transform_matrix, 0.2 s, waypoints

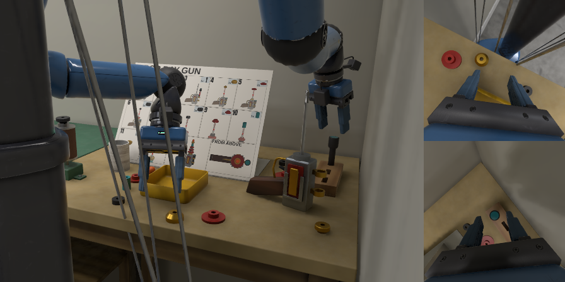R 641 -2 136, 34 -1 -94, -1 -100 0, 52. L 182 108 49, -33 -33 -88, -70 72 0, 62. Base. Camera -232 -508 356, 64 72 -27, 75 -66 2
right matrix: 0.941 -0.013 0.337 0.641 -0.012 -1.000 -0.007 -0.002 0.337 0.003 -0.942 0.136; gripper: 0.052
left matrix: -0.634 -0.698 -0.332 0.182 -0.616 0.716 -0.329 0.108 0.468 -0.004 -0.884 0.049; gripper: 0.062
base: 0.000 0.000 0.000

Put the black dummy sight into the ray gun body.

right matrix: 0.940 -0.012 0.340 0.640 -0.011 -1.000 -0.005 -0.002 0.341 0.001 -0.940 0.136
